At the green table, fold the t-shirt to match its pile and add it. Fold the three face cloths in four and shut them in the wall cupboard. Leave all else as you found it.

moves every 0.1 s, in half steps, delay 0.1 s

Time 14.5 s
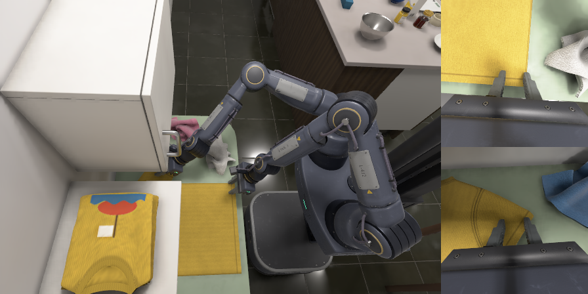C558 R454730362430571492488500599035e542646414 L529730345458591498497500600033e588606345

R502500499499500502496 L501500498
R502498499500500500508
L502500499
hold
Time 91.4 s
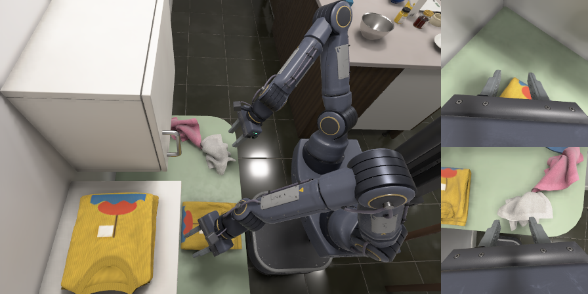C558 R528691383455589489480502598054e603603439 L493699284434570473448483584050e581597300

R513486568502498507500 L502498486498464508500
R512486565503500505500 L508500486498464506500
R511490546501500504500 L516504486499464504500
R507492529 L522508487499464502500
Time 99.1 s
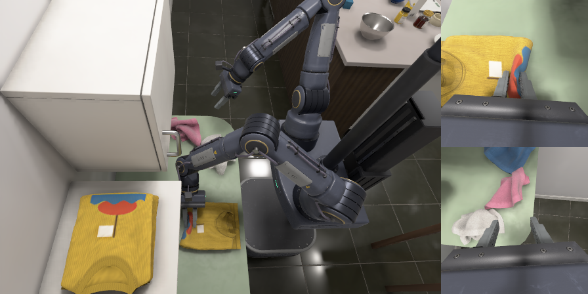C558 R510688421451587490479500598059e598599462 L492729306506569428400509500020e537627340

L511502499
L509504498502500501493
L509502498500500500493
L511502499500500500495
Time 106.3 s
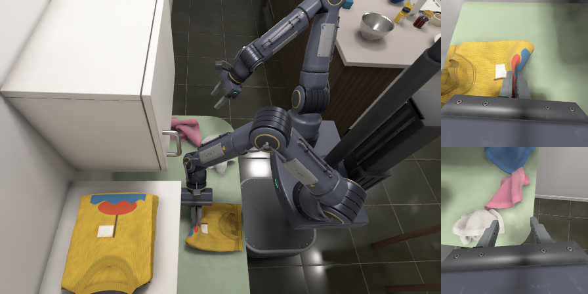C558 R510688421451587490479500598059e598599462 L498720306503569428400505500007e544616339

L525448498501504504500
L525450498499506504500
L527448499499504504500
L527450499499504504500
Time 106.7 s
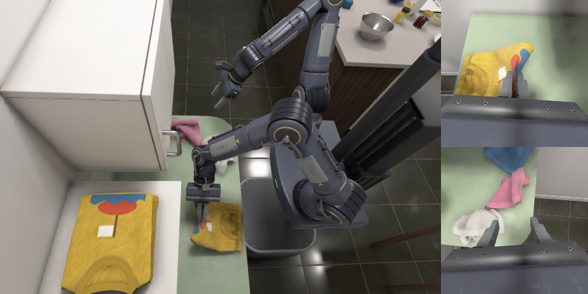C558 R510688421451587490479500598059e598599462 L503709306498570428400502504007e554606337

L531452500
L535454501
L535454501
L535454499500500500500
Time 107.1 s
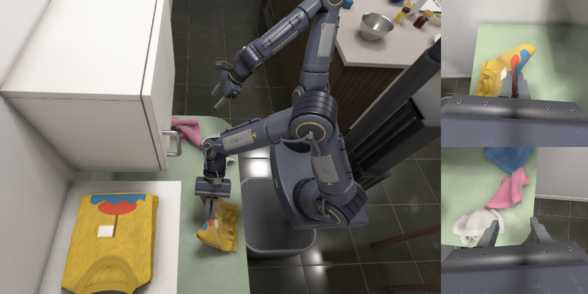C558 R510688421451587490479500598059e598599462 L510698307496569428400500506007e563598334

L532452498500506500500
L526452494500514500500
L520448493500522500500
L515446491500528500500
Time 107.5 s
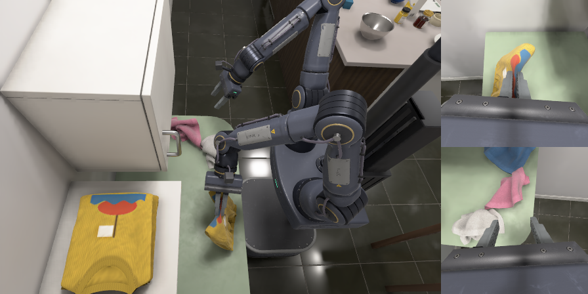C558 R510688421451587490479500598059e598599462 L516688306491570429401500513007e574590326

L515444491500532500500
L515450491500532500500
L510464492499524502500
L505478495498512501500
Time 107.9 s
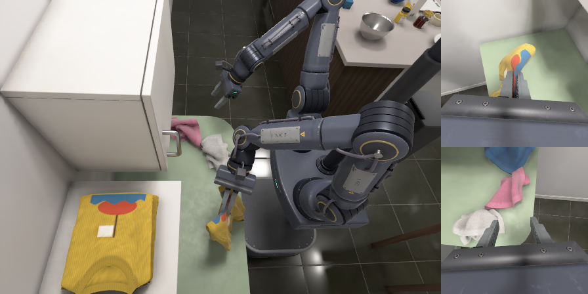C558 R510688421451587490479500598059e598599462 L519677305475570433407500535007e587585313

L503490497498504499500
L502496499500502500500
hold
hold
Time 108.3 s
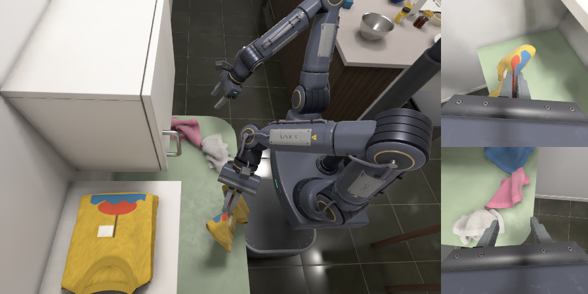C558 R510688421451587490479500598059e598599462 L519675304472569434408500539007e588585312

hold
hold
L504498501
hold
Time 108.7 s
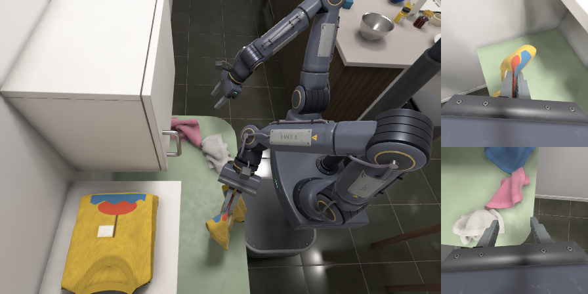C558 R510688421451587490479500598059e598599462 L519675304472569434408500539007e588585312

hold
hold
hold
R502496499 L502496499
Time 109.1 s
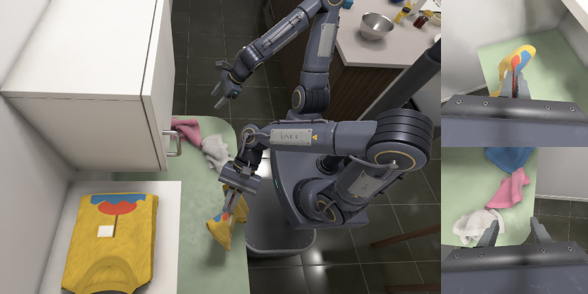C558 R510688421451587490479500598059e598599462 L519675305472569434408500539007e588585312

R502486499e500488500 L502486499e497488495
R502470499e500472500 L502470499e497472497
R502454499e502460501 L502456499e501460498
R502446501e506458500 L502448499e503458495
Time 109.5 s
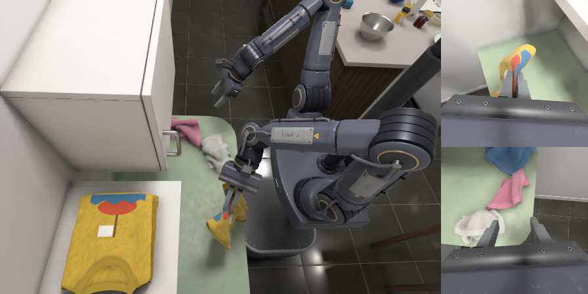C558 R510684421451587490479500598059e598594462 L519670304472569434408500539007e588580311

R502448501e506458502 L502448501e503458497
R502454499e502460501 L502454499e500458500
R502460499e500460500 L502460499e498460501
R502458499e500460500 L502460499e498460499
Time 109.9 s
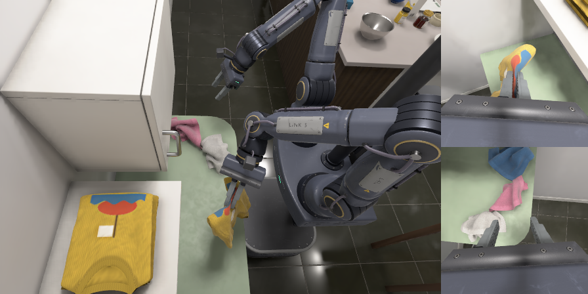C558 R510673421451587490479500598059e599585462 L519660304472569434408500539007e589571310

R502462499e498458499 L502462499e498460501
R502470499e492458498 L502470499e494460509
Re494474498 Le494476509
hold
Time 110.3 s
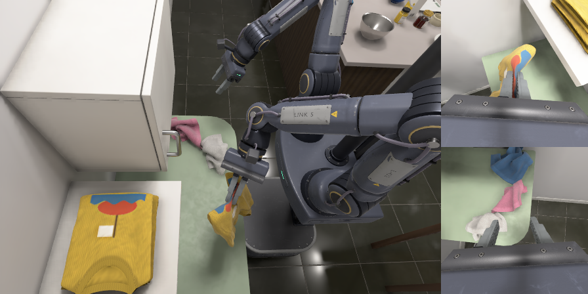C558 R510666421451587490479500598059e598577462 L519653305472569434408500539007e588563312

hold
hold
hold
hold
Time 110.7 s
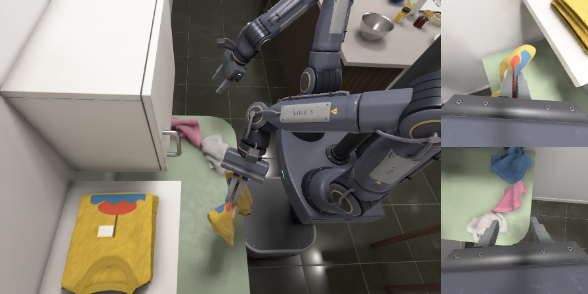C558 R510666421451587490479500598059e598577462 L519653305472569434408500539007e588563312

hold
hold
hold
Le493502486
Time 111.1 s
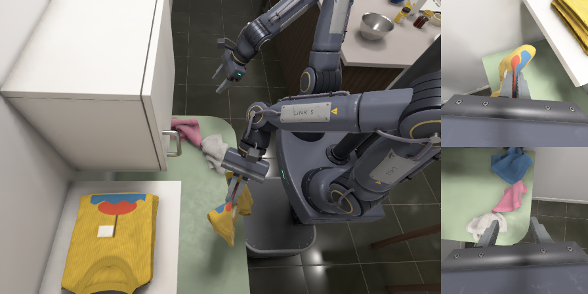C558 R510666421451587490479500598059e598577462 L519653305472569434408500539007e588563312

Le486504474
Le485504469
Le485506471
Le485506471
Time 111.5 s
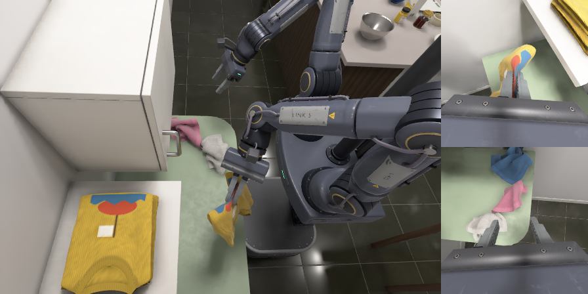C558 R510666421451587490479500598059e598577462 L519653305472569434408500539007e585564306

Le484506473
Le486508476
L502496499500502500500e490508477
L502488494500506500500e504504476
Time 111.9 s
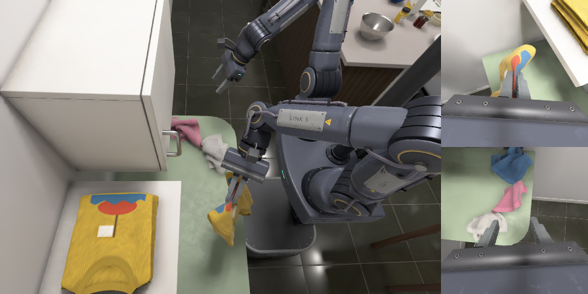C558 R510666421451587490479500598059e598577462 L519653305472569434408500539007e582566300

L501478490500510500500
L500466485500518500500
L496458482500524500500
L497452481500524500500
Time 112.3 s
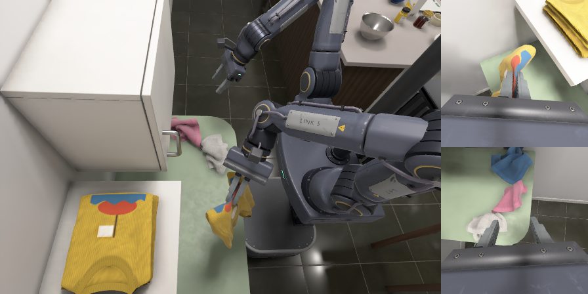C558 R510666421451587490479500598059e598577462 L518646302464570438414500551007e590565293

L497452481500524500500
L497452481500526500500
L496454482500524500500
L496452482499524502500
